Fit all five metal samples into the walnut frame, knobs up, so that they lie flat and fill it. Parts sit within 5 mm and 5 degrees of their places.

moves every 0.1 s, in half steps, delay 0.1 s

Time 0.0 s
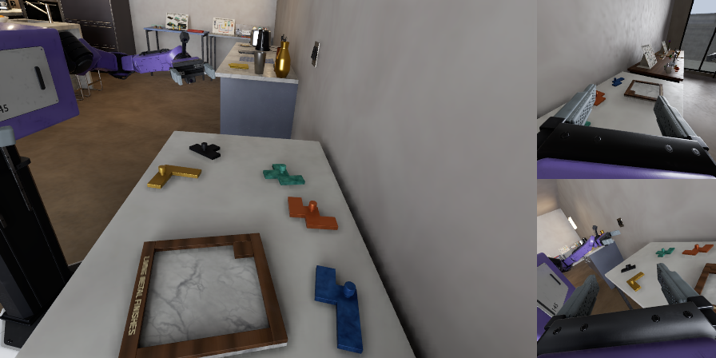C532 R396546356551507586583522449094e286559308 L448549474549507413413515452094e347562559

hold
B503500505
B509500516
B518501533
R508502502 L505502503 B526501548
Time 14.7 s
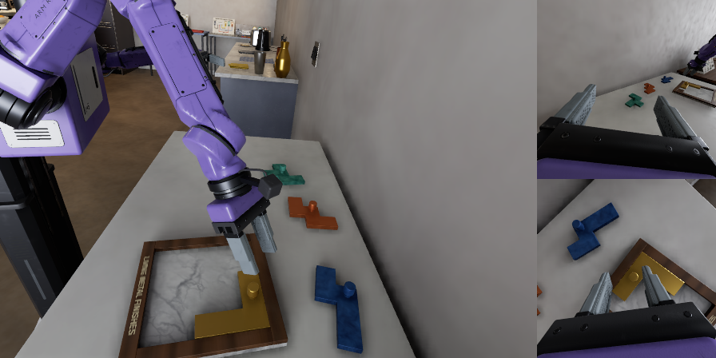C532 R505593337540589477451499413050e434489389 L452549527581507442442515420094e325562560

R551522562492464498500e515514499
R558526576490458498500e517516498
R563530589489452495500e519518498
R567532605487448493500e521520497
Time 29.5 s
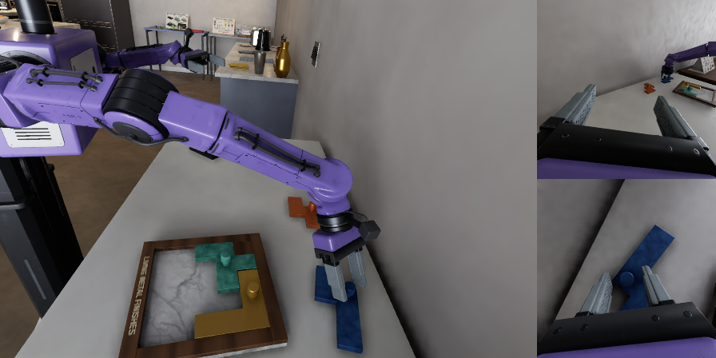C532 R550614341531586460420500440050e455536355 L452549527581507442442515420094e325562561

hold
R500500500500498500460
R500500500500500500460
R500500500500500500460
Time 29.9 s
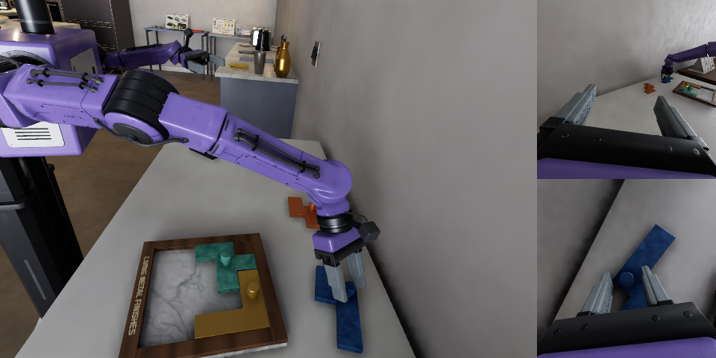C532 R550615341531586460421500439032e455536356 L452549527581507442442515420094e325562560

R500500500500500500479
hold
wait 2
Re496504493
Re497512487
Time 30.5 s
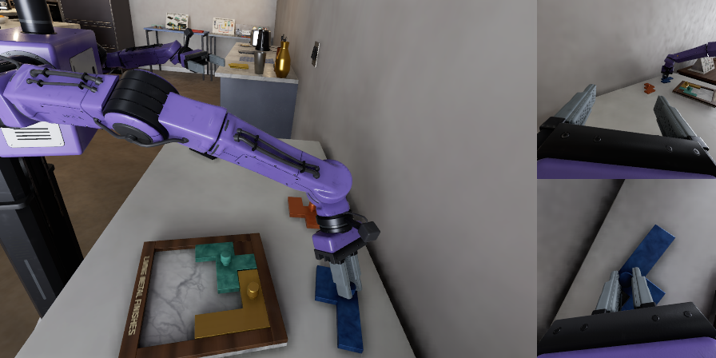C532 R550615341531586460421500439021e455536356 L452549527581507442442515420094e325562560

Re496518483
R498492500
R498474500
R494448499500496500500e486472472
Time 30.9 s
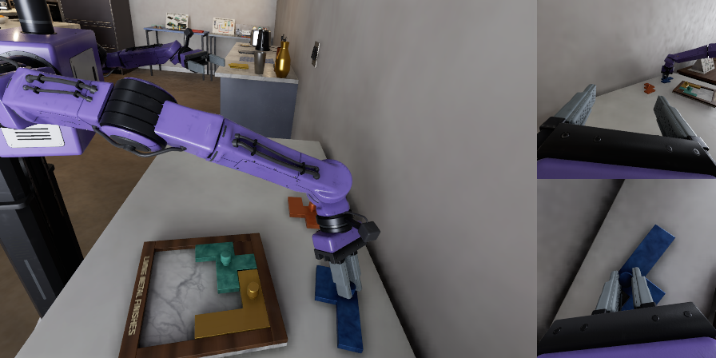C532 R550614341531586460421500439021e455538353 L452549527581507442442515420094e325562561

R478420497500482500500
R457406492500468500500
R433420488500452500500
R417444486500442500500
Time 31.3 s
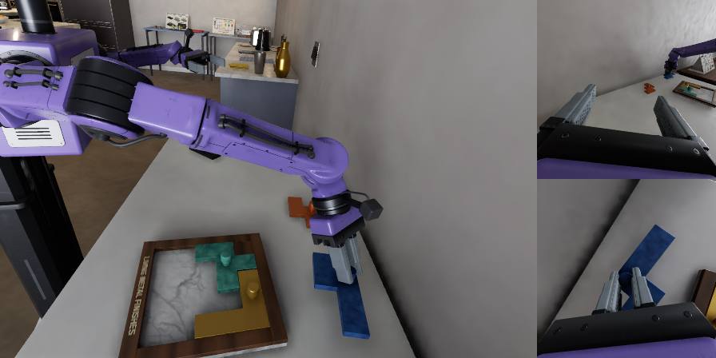C532 R544599340538586465432500427021e446527339 L452549527581507442442515420094e325562560

R409472486500436502500
R408488488500434502500
R408498490501434502500
R408502490501434502500
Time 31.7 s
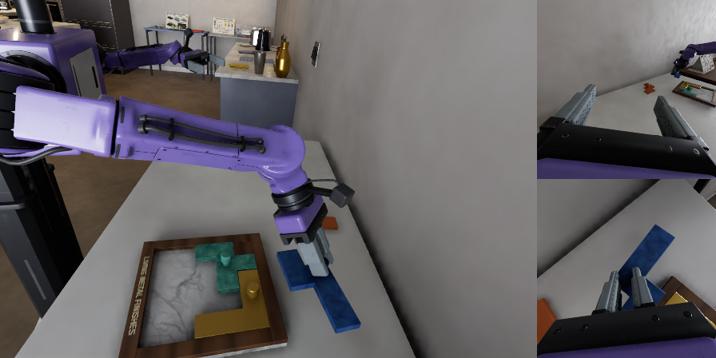C532 R531596337547586479459500409021e431527322 L452549527581507442442515420094e325562560

R410502491501434502500
R409504492500434502500
R411504493500432500500
R410504491500432500500
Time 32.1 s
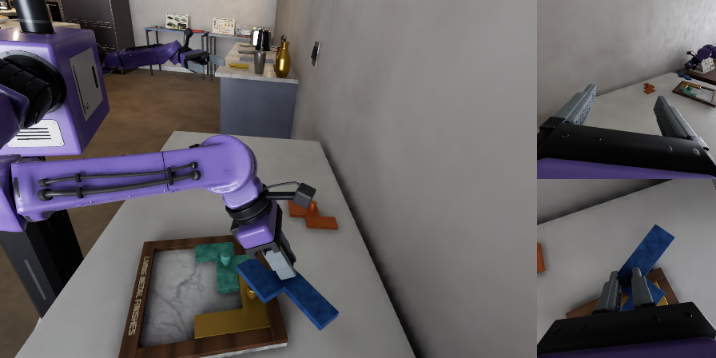C532 R513596335551586501503500400021e406554308 L452549527581507442442515420094e325562560

R409502486500434500500
R405502485500434502500
R405500485500434502500
R407502486500432502500
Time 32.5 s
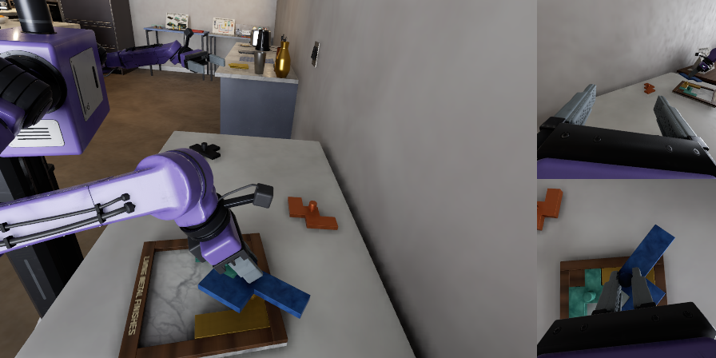C532 R497596333547586521541500409021e391567309 L452549527581507442442515420094e325562560

R407504486500432502500
R406510488500432502500
R406518488500434502500
R412532489501438502500
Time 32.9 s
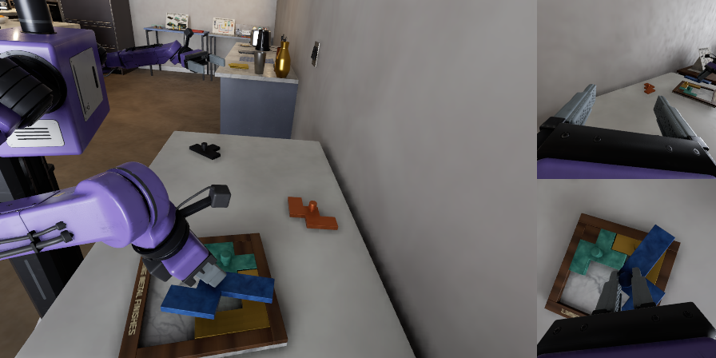C532 R481597331535586537573499432021e380569310 L452549527581507442442515420094e325562560

R434548490501454502500
R460558494501470502500
R482552498
R492536498
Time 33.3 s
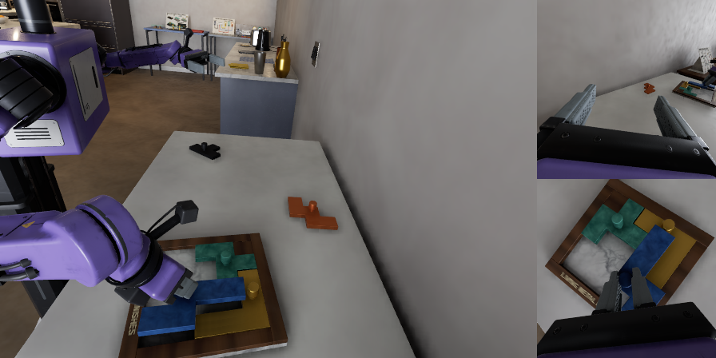C532 R473605330526586544586500449021e376568310 L452549527581507442442515420094e325562560

R498518500
hold
hold
R500498500
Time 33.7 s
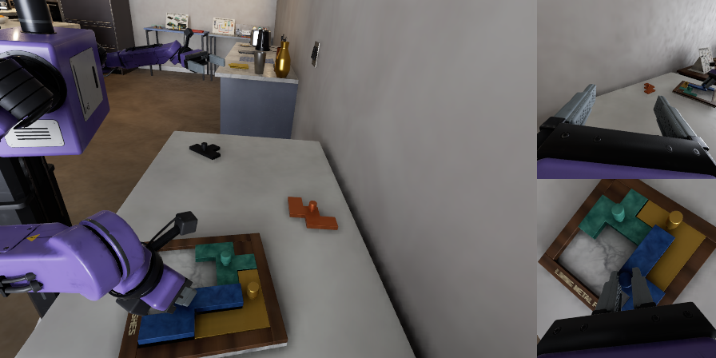C532 R472608329525586544586501450021e375569310 L452549527581507442442515420094e325562560

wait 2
R498502500500500498500
R498506500
R498510500
R500510500
R500512500
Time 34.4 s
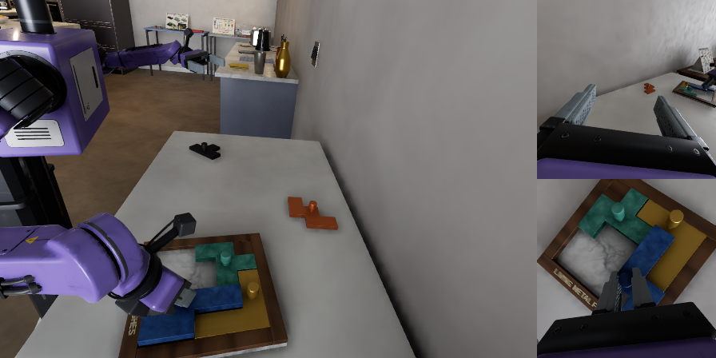C532 R472609329525586544586500450021e375569311 L452549527581507442442515420094e325562560

R500512498
R500512498
R502510499
hold
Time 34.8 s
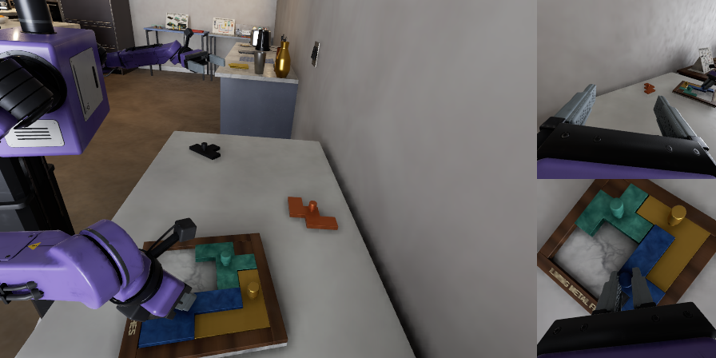C532 R472611329525586544587500450021e375570311 L452549527581507442442515420094e325562560

hold
R500502498498500500500
hold
hold
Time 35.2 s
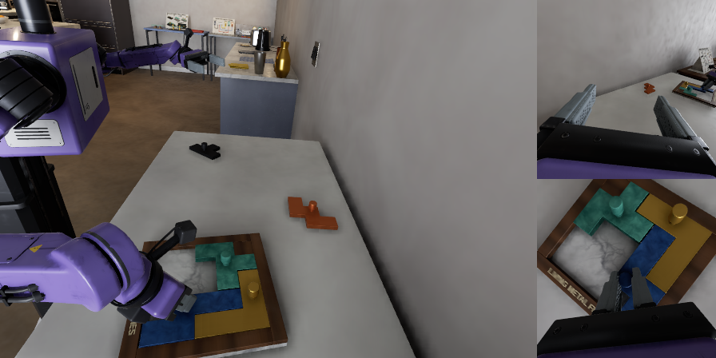C532 R472612329525586544587500450021e375570311 L452549527581507442442515420094e325562560

R500500500500500500500
hold
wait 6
R500500500500500500517
hold
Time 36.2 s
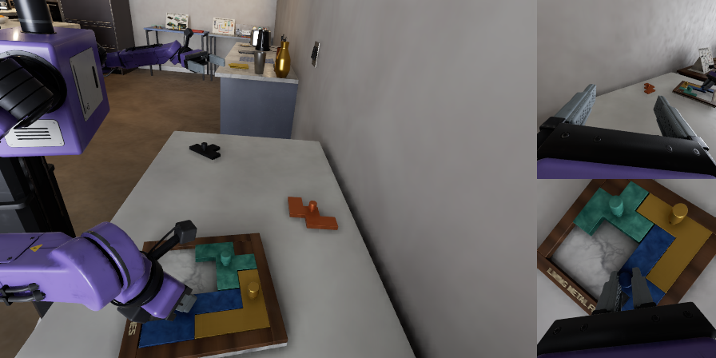C532 R472612329525586544587500450021e375570311 L452549527581507442442515420094e325562560

R500500498
hold
hold
hold
R500476500
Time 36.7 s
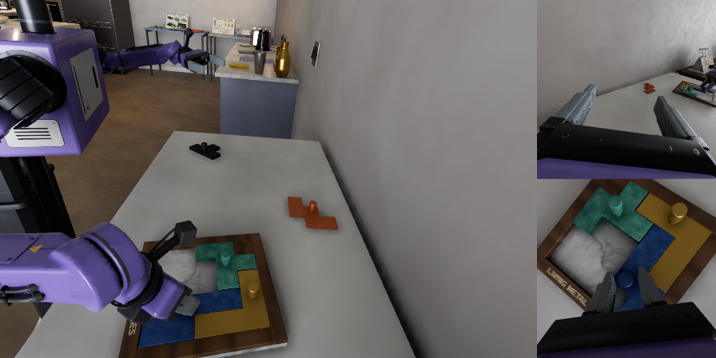C532 R472612329525586544587500450038e375570311 L452549527581507442442515420094e325562560

R501452506
R501436539500498500500
R500438578500496500500
R500454611500494500500
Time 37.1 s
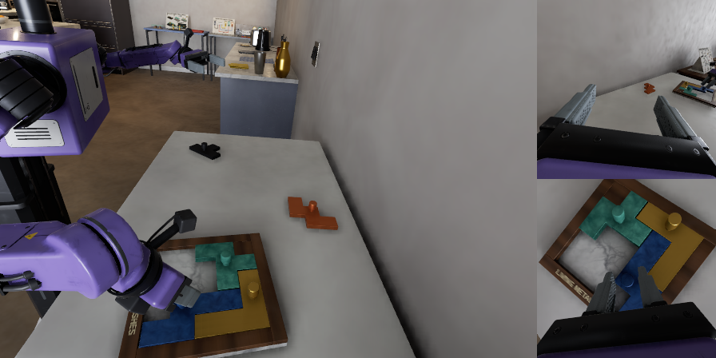C532 R473606331525586544587500450038e375569310 L452549527581507442442515420094e325562560

R498470627498494500512
R496486635500492500500
R493494638500492500500
R493498638500492500500
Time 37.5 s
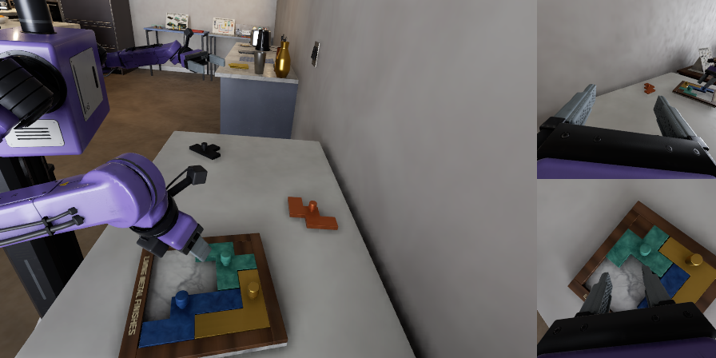C532 R472600354523587544589500454050e380568310 L452549527581507442442515420094e325562560

R491498638500494500500
R491500638500494500500
R489500639500494500500
R487500639500492500500
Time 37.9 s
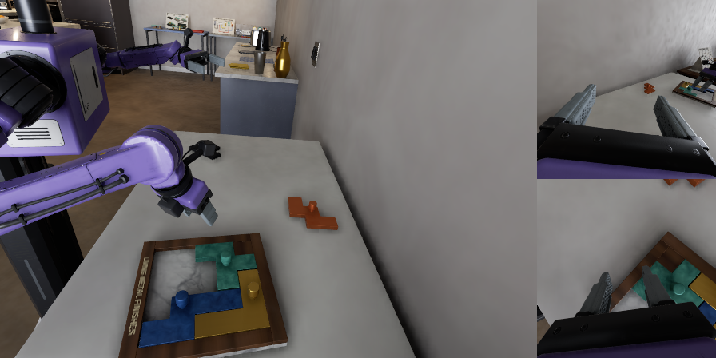C532 R471599375522587544590499457050e388566309 L452549527581507442442515420094e325562560

R485500638502492500500
R484500636502492500500
R482500634500494500500
R481500631500494500500
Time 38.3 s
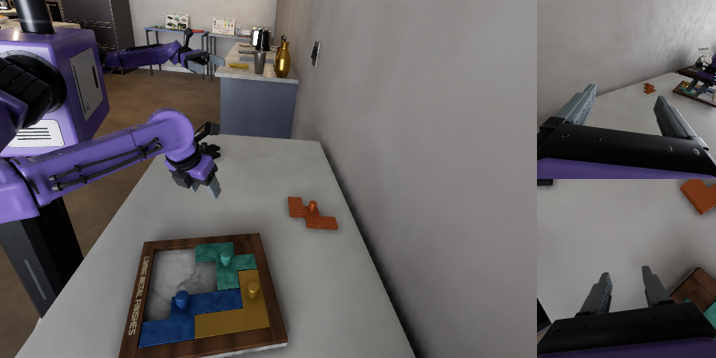C532 R469599399519587545592500461050e407552308 L452549527581507442442515420094e325562560

R478500635500494500500
R473500637502492500500
R470500639502492500500
R470500639504492501500
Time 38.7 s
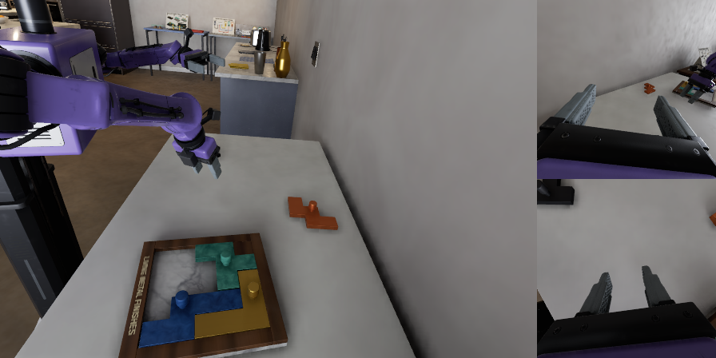C532 R465600425517588544594499465050e435518329 L452549527581507442442515420094e325562560

R470500639504492501500
R469500638502492499500
R467500638502492499500
R463500637502492500500
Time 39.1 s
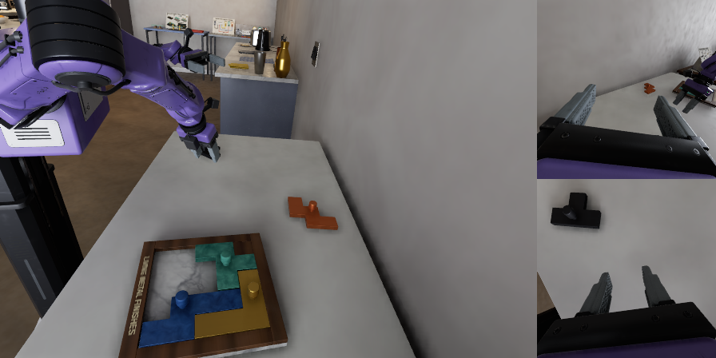C532 R460600445515588544595500468050e445513347 L452549527581507442442515420094e325562560

R461500635502492500500
R459502634502492500500
R460508630502492500500
R464512615500494500500
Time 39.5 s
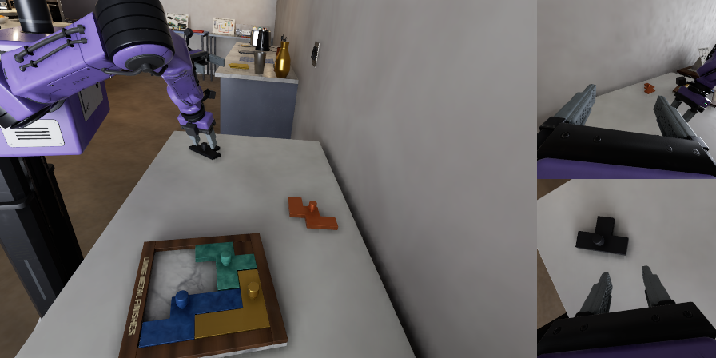C532 R453600472513588545596500473050e452513376 L452549527581507442442515420094e325562560

R469514593500496500500
R478512567502496499500
R487510544
R495506521
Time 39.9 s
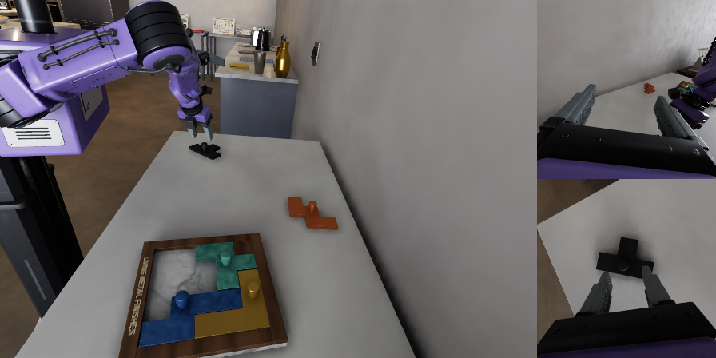C532 R448603486511589545597500476050e453515388 L452549527581507442442515420094e325562560

hold
R501500502500500500500
hold
hold
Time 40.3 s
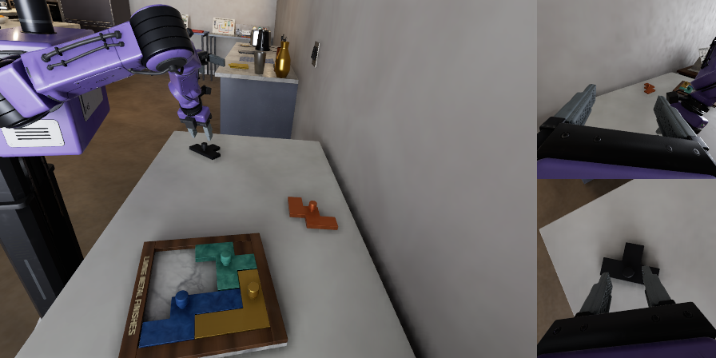C532 R447603489511588546597500477050e453516390 L452549527581507442442515420094e325562560

hold
R502520507
R505542514
R504558515
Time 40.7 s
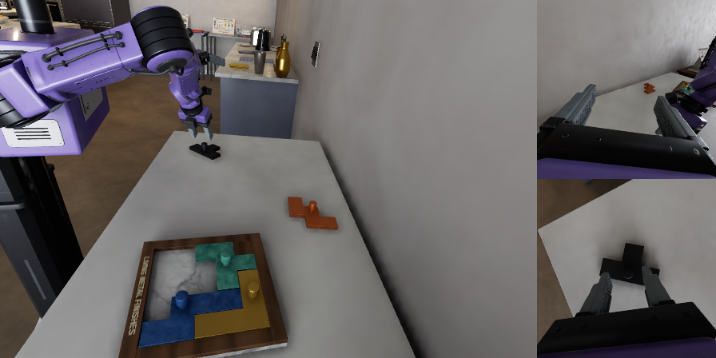C532 R448605489511588546597500476050e453516391 L452549527581507442442515420094e325562560

R505556512
R502540507502500500500
R501524502
R500512500
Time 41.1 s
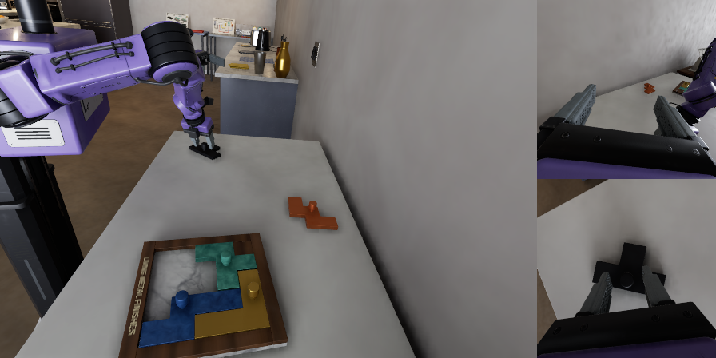C532 R448614492511588546597500476050e454523395 L452549527581507442442515420094e325562560

hold
hold
R500500500500500500460
R500500500500500500460
R500500500500500500460
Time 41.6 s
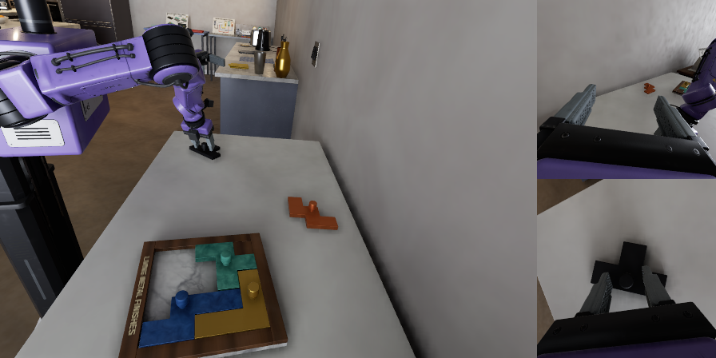C532 R448615492511588546597500476050e454523395 L452549527581507442442515420094e325562560

hold
hold
R500498500500500500477
hold
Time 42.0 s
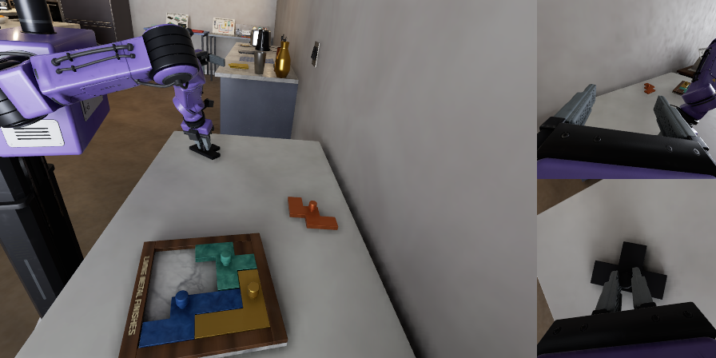C532 R449615492511588546597500476021e454523395 L452549527581507442442515420094e325562560

hold
hold
hold
R499498498
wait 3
R500476500
R505452495
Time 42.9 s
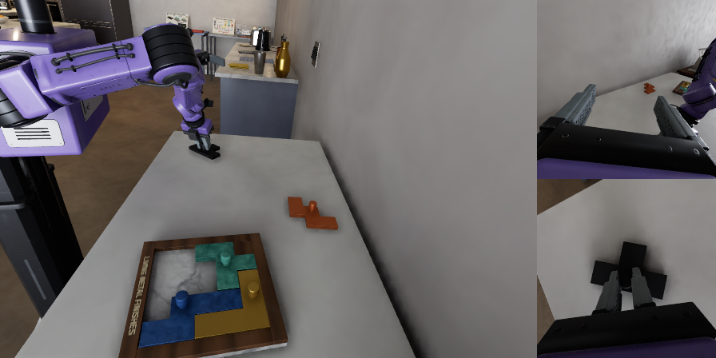C532 R448615491511588546597500476021e454523395 L452549527581507442442515420094e325562560

R520422478500504500500
R537410456500508500500e491444436
R554418431500512500500e492450416
R567440409500516500500
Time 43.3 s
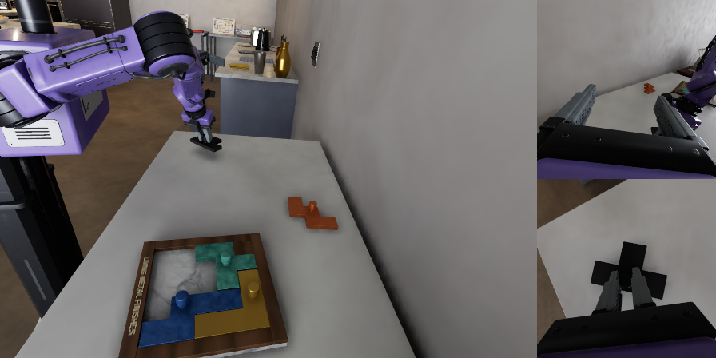C532 R452602487513588546596500474021e453514385 L452549527581507442442515420094e325562560

R573468394500520500500
R573484386500522500500
R566496378498522500500
R559498374498520500500
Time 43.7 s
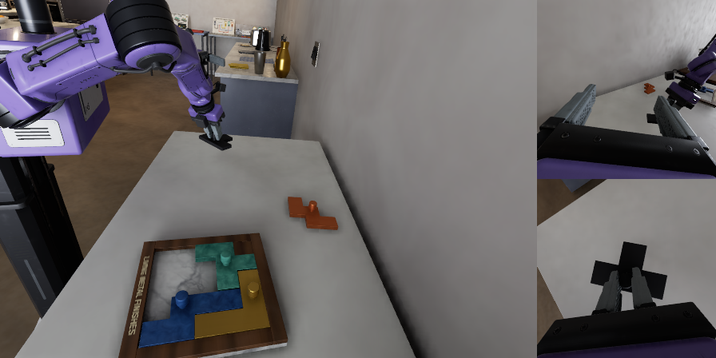C532 R463596472517588545594500465021e452512371 L452549527581507442442515420094e325562560

R550502370498520501500
R542502368500520502500
R537502365500520500500
R531502363500520500500
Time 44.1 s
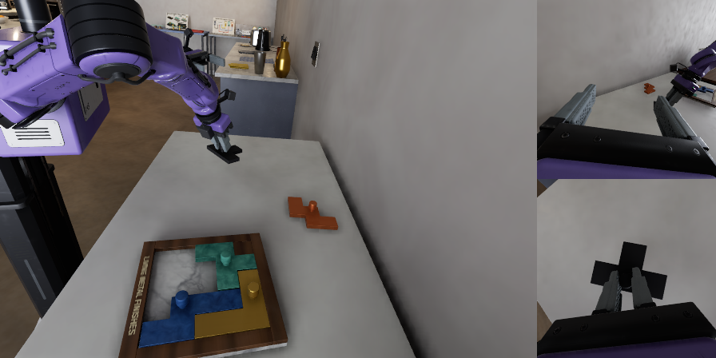C532 R473596447522588542588500452021e445514346 L452549527581507442442515420094e325562560

R523500362498520500500
R515502362498520501500
R507502362498520500500
R502502363498520500500
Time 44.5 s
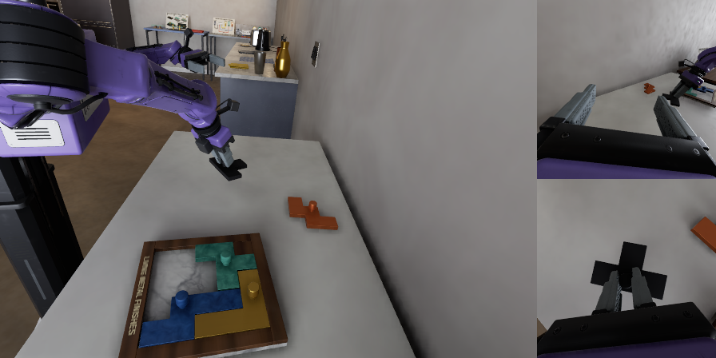C532 R477595423528588539582500442021e432520325 L452549527581507442442515420094e325562560

R497502368498518500500
R493502377500516502500
R486502381500516502500e377700446
R482502378500516502500e366698474
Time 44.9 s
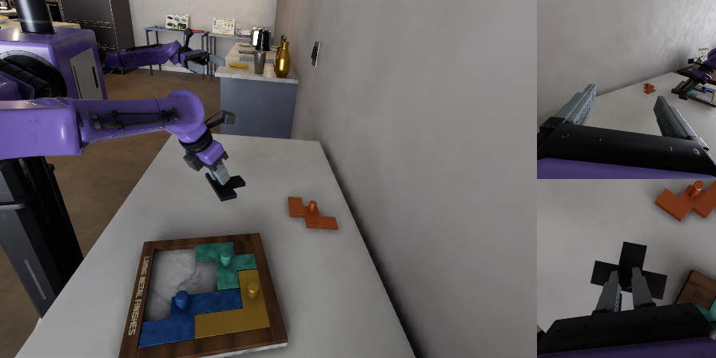C532 R477595403532588536576499435021e417537312 L452549527581507442442515420094e325562560

R479504367498518501500
R474504362498518501500
R468506361498518501500
R465506362498516501500
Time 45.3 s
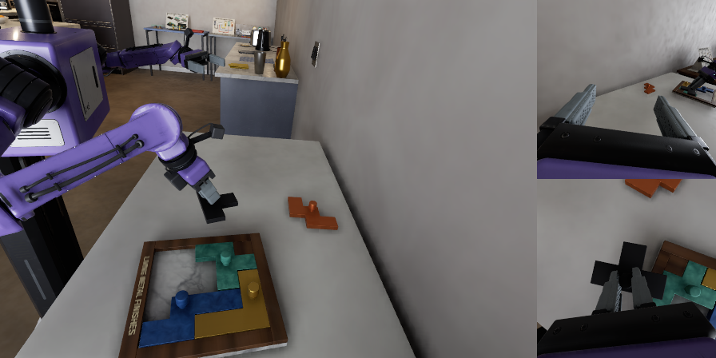C532 R474595382535587534570500428021e393567309 L452549527581507442442515420094e325562560

R463508363498516501500
R463510365498516501500
R460516369498516501500
R457524370498514501500
